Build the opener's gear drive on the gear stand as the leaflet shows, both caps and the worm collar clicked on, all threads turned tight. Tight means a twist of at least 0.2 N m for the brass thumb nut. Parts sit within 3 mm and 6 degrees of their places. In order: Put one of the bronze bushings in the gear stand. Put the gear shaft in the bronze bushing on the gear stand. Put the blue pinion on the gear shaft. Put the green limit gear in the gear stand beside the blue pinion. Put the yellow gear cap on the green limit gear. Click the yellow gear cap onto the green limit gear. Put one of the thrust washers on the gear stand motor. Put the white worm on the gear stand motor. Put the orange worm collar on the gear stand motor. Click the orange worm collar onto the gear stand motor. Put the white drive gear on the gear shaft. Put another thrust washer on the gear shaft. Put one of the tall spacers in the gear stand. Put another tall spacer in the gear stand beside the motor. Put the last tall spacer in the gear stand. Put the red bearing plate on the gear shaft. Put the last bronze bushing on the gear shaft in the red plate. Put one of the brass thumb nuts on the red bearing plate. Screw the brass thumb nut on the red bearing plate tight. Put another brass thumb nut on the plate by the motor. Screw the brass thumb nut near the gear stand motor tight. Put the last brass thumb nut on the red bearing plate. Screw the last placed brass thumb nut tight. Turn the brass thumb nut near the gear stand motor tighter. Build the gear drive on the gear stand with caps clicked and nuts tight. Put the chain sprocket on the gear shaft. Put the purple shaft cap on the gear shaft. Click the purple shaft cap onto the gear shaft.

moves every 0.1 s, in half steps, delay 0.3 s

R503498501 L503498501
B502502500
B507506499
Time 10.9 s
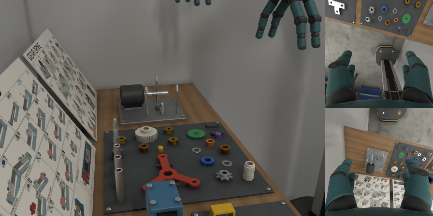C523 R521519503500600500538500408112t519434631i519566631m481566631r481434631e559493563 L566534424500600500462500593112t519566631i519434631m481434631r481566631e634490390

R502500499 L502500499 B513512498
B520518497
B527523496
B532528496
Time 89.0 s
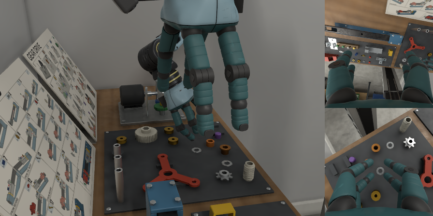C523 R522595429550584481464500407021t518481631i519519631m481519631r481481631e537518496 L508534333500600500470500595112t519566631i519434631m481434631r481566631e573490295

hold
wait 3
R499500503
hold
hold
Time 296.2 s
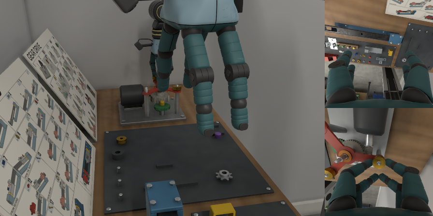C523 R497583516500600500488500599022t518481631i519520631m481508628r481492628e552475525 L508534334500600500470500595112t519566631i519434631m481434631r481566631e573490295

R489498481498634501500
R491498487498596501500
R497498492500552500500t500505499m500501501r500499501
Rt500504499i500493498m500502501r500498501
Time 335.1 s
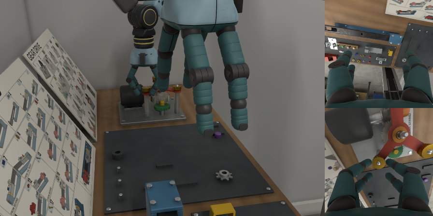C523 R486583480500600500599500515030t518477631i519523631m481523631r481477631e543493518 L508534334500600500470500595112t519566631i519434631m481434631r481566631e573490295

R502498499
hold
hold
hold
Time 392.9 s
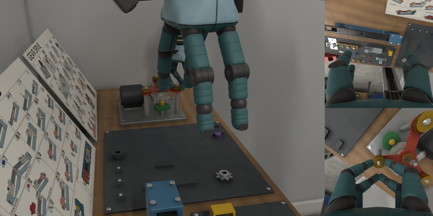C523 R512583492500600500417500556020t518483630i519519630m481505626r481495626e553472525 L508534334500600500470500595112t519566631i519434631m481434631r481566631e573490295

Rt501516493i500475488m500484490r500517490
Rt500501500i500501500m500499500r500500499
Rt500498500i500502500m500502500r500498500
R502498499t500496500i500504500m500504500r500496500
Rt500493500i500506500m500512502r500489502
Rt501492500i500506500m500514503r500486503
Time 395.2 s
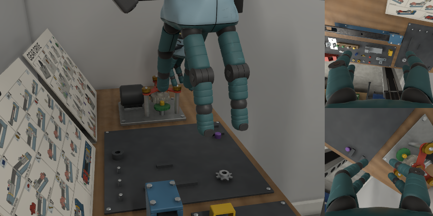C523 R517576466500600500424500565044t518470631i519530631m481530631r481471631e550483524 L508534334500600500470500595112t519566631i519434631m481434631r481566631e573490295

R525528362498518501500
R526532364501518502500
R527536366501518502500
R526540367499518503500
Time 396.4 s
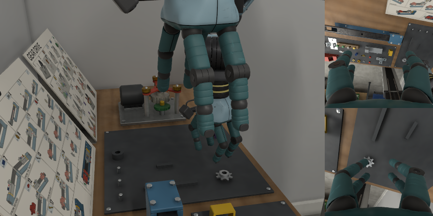C523 R527595399500600501447499585044t518470631i519530631m481530631r481471631e541532475 L508534333500600500470500595112t519566631i519434631m481434631r481566631e573490295

hold
hold
hold
hold
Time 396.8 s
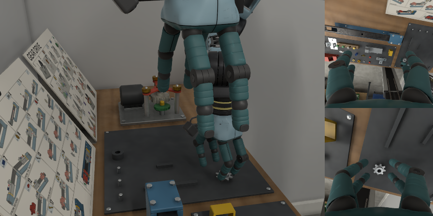C523 R528598395500600501448499585044t518470631i519530631m481530631r481471631e542534470 L508534333500600500470500595112t519566631i519434631m481434631r481566631e573490295

hold
hold
R501502504
R499502506
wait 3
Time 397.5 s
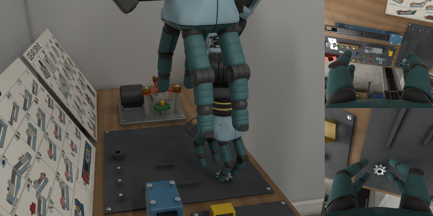C523 R528599395500600500448500585044t518470631i519530631m481530631r481471631e542534470 L508534333500600500470500595112t519566631i519434631m481434631r481566631e573490295

hold
R504510502500502500500
R505520504498504501500
R505528504
R502530503
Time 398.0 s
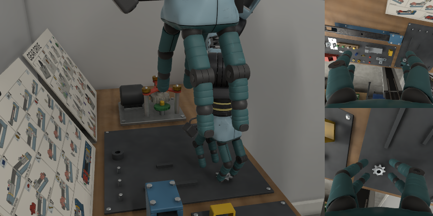C523 R528599396500600500448500585044t518470631i519530631m481530631r481471631e542534470 L508534333500600500470500595112t519566631i519434631m481434631r481566631e573490295

R501528502
R501522502
hold
hold
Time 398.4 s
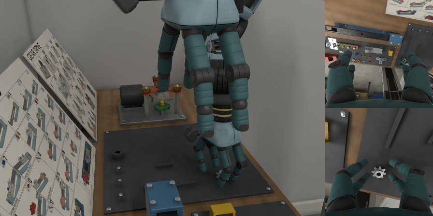C523 R528604396500600500449500586044t518470631i519530631m481530631r481471631e543535470 L508534333500600500470500595112t519566631i519434631m481434631r481566631e573490295

Rr500499500
hold
hold
Rt500511500i500489500m500489500r500510500
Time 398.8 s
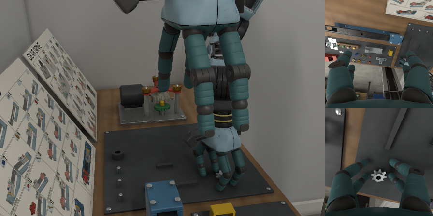C523 R528605396500600500449500586044t518470631i519530631m481530631r481470631e544535470 L508534333500600500470500595112t519566631i519434631m481434631r481566631e573490295

Rt500503500i500496500m500496500r500504500
R501504502t500506499i500491499m500491499r500509499
Rt500506498i500492498m500491498r500509498
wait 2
Rt500502500
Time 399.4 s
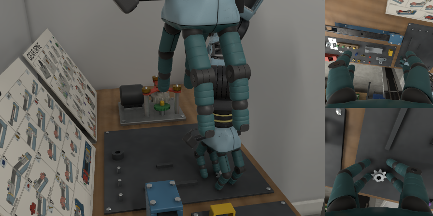C523 R528605396500600500449500586029t518477630i519521630m481524630r481476631e544535470 L508534333500600500470500595112t519566631i519434631m481434631r481566631e573490295

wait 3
R501496502
R501488504500500500500
R500484507
R500486507
hold
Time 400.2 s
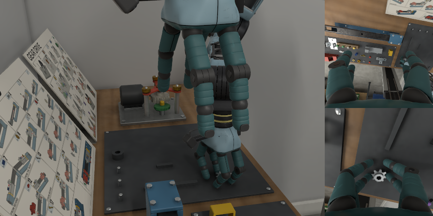C523 R528605396500600500449500586019t518481630i519517629m481524630r481477631e544535470 L508534333500600500470500595112t519566631i519434631m481434631r481566631e573490295

hold
hold
hold
R496486512500498500500
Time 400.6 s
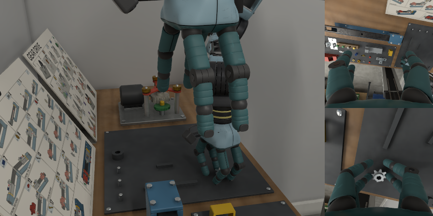C523 R528603397500600500449500586019t518481630i519517629m481524630r481477631e543535471 L508534333500600500470500595112t519566631i519434631m481434631r481566631e573490295

R492472527500496500500
R483464553500492500500
R474462576500490500500
R466460596500486500500
R460458609500484500500
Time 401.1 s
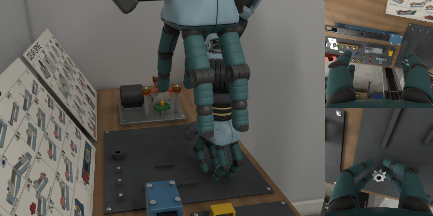C523 R527601399500600500448500586019t518481630i519517629m481524630r481477631e543533475 L508534333500600500470500595112t519566631i519434631m481434631r481566631e573490295

R458458616500482500500e488440600
R455458620502482499500e491430598
R455458620502480499500e495424593
R455458620502480499500
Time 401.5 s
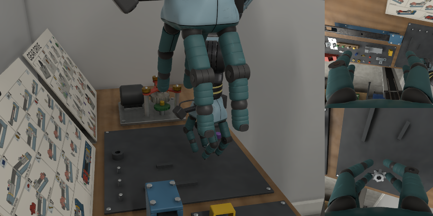C523 R521594415500600499442501581019t518481630i519517629m481524630r481477631e541526491 L508534333500600500470500595112t519566631i519434631m481434631r481566631e573490295

R457458618502478499500
R457458618500478500500
R457458618501478502500
R457458618501480502500
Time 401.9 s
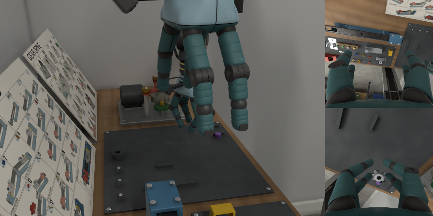C523 R514587435500600499433501574019t518481630i519517629m481524631r481477631e542513507 L508534333500600500470500595112t519566631i519434631m481434631r481566631e573490295

R459456617502480499500
R459456617502480499500
R459458617502480499500
R459460617500480500500
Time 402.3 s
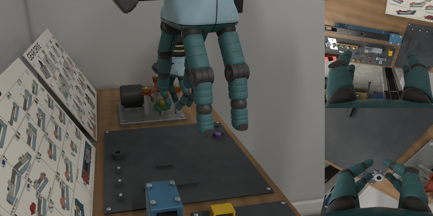C523 R507580455500600499424500565019t518481630i519517629m481524631r481477631e545497518 L508534334500600500470500595112t519566631i519434631m481434631r481566631e573490295

R458462616500482500500
R460466612501484502500
R464480597501486502500
R472496580503488501500
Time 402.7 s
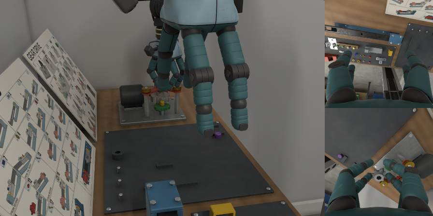C523 R499573478500600499416501554019t518481630i519517629m481524631r481477631e549482523 L508534334500600500470500595112t519566631i519434631m481434631r481566631e573490295

R483512550
R494522523
R500520507500498500500
hold
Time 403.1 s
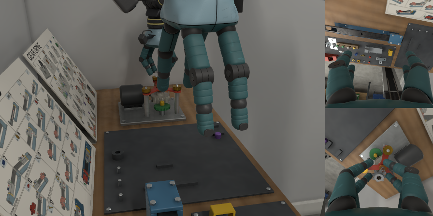C523 R493572492500600500412500548019t518481630i519517629m481524631r481477631e551477524 L508534334500600500470500595112t519566631i519434631m481434631r481566631e573490295

hold
hold
hold
hold
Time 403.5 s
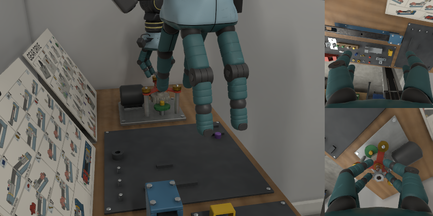C523 R493574493500600500412501548019t518481630i519517629m481524631r481477631e550479524 L508534334500600500470500595112t519566631i519434631m481434631r481566631e573490295

R503498498
R504496495
hold
hold
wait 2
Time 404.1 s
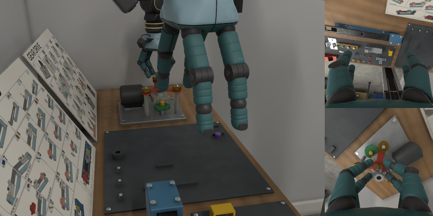C523 R493574493500600500412500548019t518481630i519517629m481524631r481477631e550479524 L508534334500600500470500595112t519566631i519434631m481434631r481566631e573490295

R503510501501504502500
R504522499503506501500
R504528499503506501500
R503524498
R502514499
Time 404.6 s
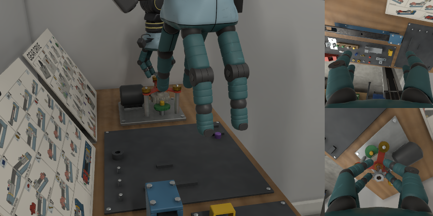C523 R493575493500600500413500548019t518481630i519517629m481524631r481477631e550480524 L508534334500600500470500595112t519566631i519434631m481434631r481566631e573490295

hold
hold
hold
hold
